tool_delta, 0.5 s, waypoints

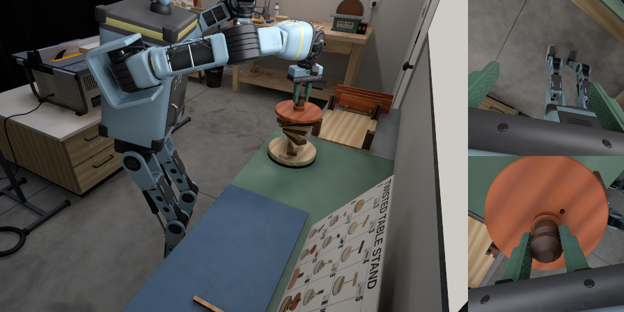R 258 438 1011, 0 100 0, -95 0 -32, 33. L 50 337 1300, 1 100 0, -13 0 -99, 110. Base. Camera 687, 2 57 82, 100 -3 0

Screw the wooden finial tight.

R499500500500500572515 L500500499499499500500 B500500500
